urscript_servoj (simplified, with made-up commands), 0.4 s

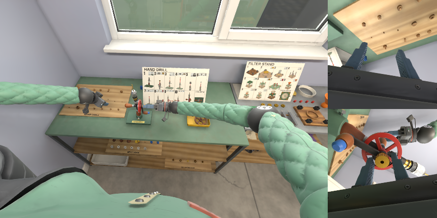R joints 61 9 -108 66 17 45 89, 690 299 146, -20 98 1, -68 -15 72, 35. L joints 76 81 -116 112 27 -39 -135, 643 579 169, 55 10 -83, 31 90 32, 60. Torso joints 903. Base. Camera 137 27 895, 59 15 -79, 25 -97 0
right: servoj([1.0562, 0.1497, -1.8869, 1.1538, 0.2952, 0.7795, 1.5447])
right: rq_move(173)
left: servoj([1.3345, 1.4084, -2.0327, 1.9530, 0.4750, -0.6735, -2.3633])
left: rq_move(115)
set_torso([0.903])
set_base([0.000, 0.000, 0.0000])

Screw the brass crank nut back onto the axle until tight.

right: servoj([0.9578, 0.1717, -1.7096, 1.1500, 0.0244, 0.7654, 0.7838])
left: servoj([1.3329, 1.4067, -2.0331, 1.9504, 0.4734, -0.6715, -2.3612])
set_torso([0.904])
set_base([0.000, 0.000, -0.0004])
